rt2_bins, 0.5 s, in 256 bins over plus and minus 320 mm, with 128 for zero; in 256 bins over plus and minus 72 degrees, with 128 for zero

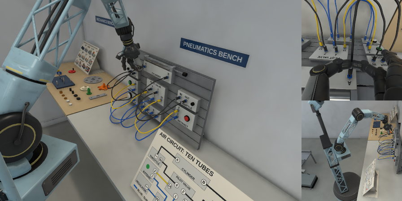R 842 -57 358, 28 -18 -94, 53 85 0, 0, tips 0 -11 158, 30 94 176, 0 7 160, -30 94 177. Base. Camera -202 -471 769, 84 25 -49, 31 -95 5

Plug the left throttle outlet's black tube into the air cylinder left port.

0 132 125 127 128 128 128 255 128 128 128 128 128 128 128 128 128 128 128 128 128 128 128
